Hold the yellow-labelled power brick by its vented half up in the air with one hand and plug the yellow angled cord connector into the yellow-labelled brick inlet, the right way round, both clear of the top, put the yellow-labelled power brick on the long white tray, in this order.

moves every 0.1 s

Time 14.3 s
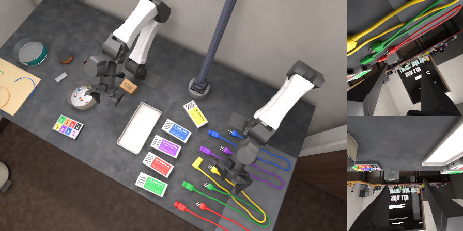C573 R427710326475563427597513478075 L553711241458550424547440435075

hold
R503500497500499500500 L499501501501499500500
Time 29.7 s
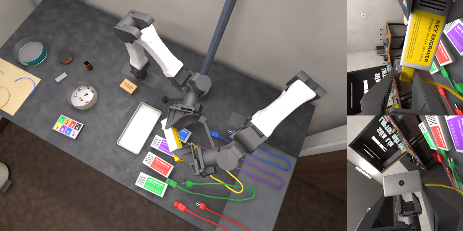C573 R495688294466509406548588492058 L501680271411541482543590490039

hold
hold
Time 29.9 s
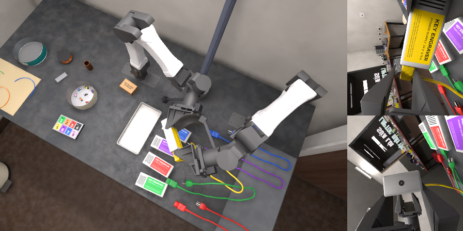C573 R495688294466509406548588492058 L502680271411542481544589490039

hold
L501493500498500500461
hold
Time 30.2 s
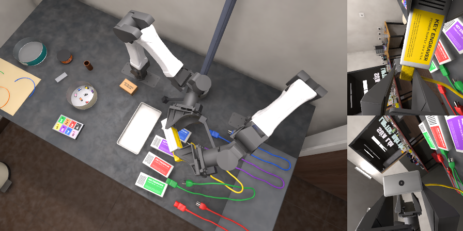C573 R495688294466509406548588492058 L502680271411542481544589490039

hold
L499490500
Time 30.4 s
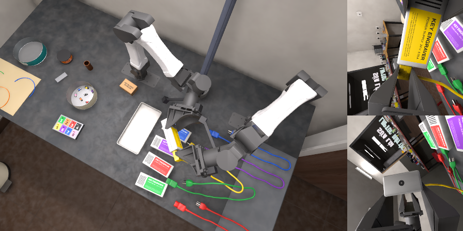C573 R495688293466509406548587491058 L502680271412543481546588490025

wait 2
R504485495494499492500 L499495515503506502500
R512482492494495490500 L500499531508512501500
R519479488493492487500 L502504545512518499500
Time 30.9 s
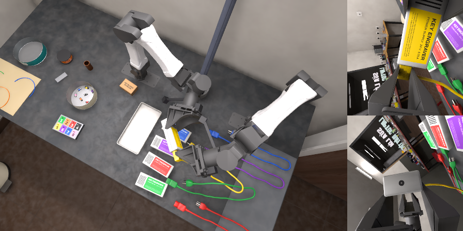C573 R496688293467509406549587491058 L502681271412544482546588490025

R524476485492489485500 L505507558517523498500
R530473481491485484500 L509509572521529497500
R537469478490482481500 L512511585526534496500
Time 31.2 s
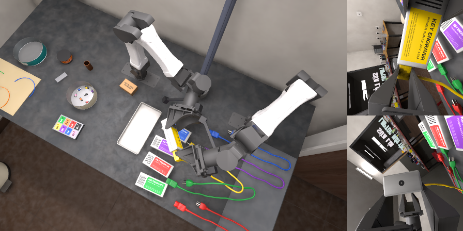C573 R496688293468508406549586491058 L502681272412544483546588490025

R544465476489478479500 L517513598531539495500
R551460474488474477500 L521514610536544493500
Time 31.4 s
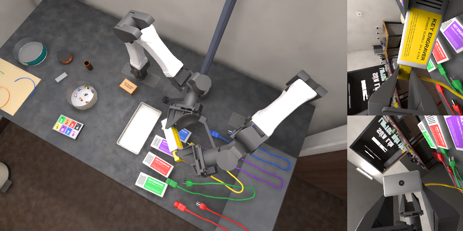C573 R496688293468508406550586490058 L502681272412544483546588491025

R557455471487471476500 L526514622541549492500
R561450470486468474500 L531513630544552492500
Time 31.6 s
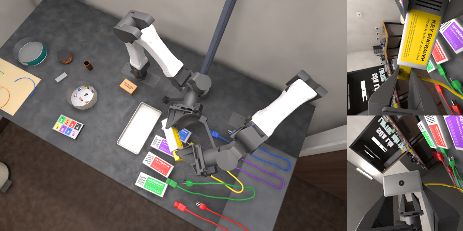C573 R497688293469508405551586490058 L502681274412545485546588491025

R562449470485468474500 L532512632545552492500
R563448469485467474500 L533512633546553492500
R569443467484464472500 L538510642550557491500
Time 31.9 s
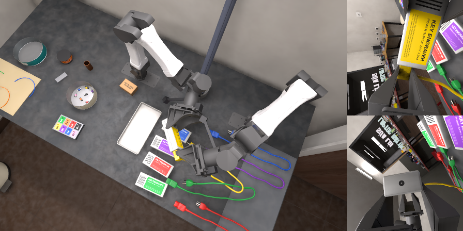C573 R497688293469508405551586490058 L502681274412545486546588491025

R574439466483461471500 L542509650554560491500
R569443467484464472500 L537509642550557491500
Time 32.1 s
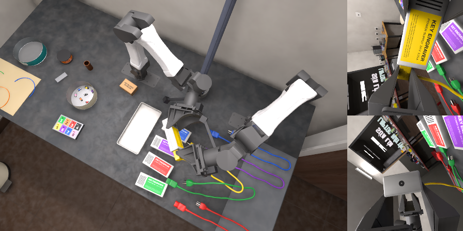C573 R497688293469508405551585491058 L503682274412545486547588491025

R561449469486468475500 L531510629545551493500
R555454471487472477500 L525511617539547494500
R548459472488476478500 L519511605534542495500
R541463475490479480500 L514510592529537496500
R534468478491483483500 L510510580525532497500
R527472481492486485500 L506508567520527498500
R519476484493490487500 L503506553515521499500
R513479488494494490500 L500502539510516500500
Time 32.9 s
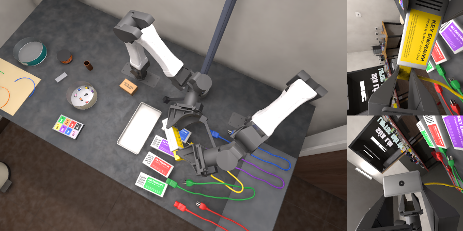C573 R497688294468509406550586491058 L503681273412545483546588491025

R506483492495497492500 L498499525506510502500
R500485495496501495500 L496495511501505503500
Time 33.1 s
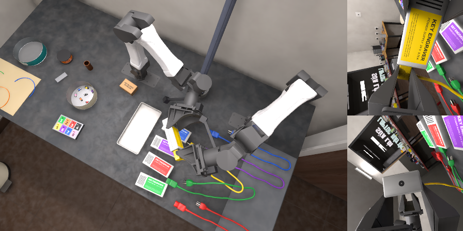C573 R496689294468509406550586491058 L502681272412544482546588491025

R494487499496504498500 L496490497497499504500
R488489503497507500500 L496484483493493506500
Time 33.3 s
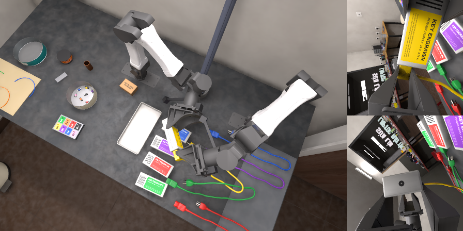C573 R496688294467509406550586491058 L502681271412544481546588490025

R484491507497510502500 L497479472490489506500
R483492508498510503500 L497479472490489506500
R484491508 L497480476491490506500
R490489504497506501500 L496485489495496505500
